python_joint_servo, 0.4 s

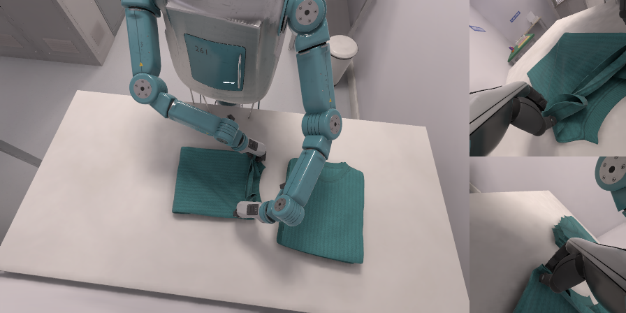R joints 59 -8 -93 74 64 -47 -16, 305 203 29, 0 0 -100, -13 99 0, 0, tips 14 40 123, 16 56 124, 4 54 124. L joints 47 31 -38 61 80 -73 -73, 527 236 33, 0 0 -100, -19 98 0, 1, tips 15 -41 122, 20 -57 125, 3 -57 125. Torso joints 354. Base. Camera 672 225 860, -38 -11 -92, -29 96 1
right.servo_j([1.023, -0.140, -1.629, 1.294, 1.115, -0.815, -0.282])
right.gripper.move(0.000)
right.move_thumb(0.014, 0.040, 0.123)
right.move_index(0.016, 0.056, 0.124)
right.move_middle(0.004, 0.054, 0.124)
left.servo_j([0.813, 0.537, -0.664, 1.064, 1.402, -1.276, -1.279])
left.gripper.move(0.001)
left.move_thumb(0.015, -0.041, 0.122)
left.move_index(0.020, -0.057, 0.125)
left.move_middle(0.003, -0.057, 0.125)
torso.move(0.354)
base.move(0.000, 0.000, 0.000)

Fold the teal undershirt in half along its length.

right.servo_j([1.030, -0.130, -1.624, 1.312, 1.115, -0.823, -0.275])
right.move_thumb(0.018, 0.065, 0.112)
right.move_index(0.019, 0.038, 0.116)
right.move_middle(0.004, 0.047, 0.120)
left.servo_j([0.818, 0.536, -0.665, 1.070, 1.400, -1.279, -1.269])
left.gripper.move(0.000)
left.move_thumb(0.018, -0.063, 0.112)
left.move_index(0.020, -0.038, 0.117)
left.move_middle(0.005, -0.048, 0.120)
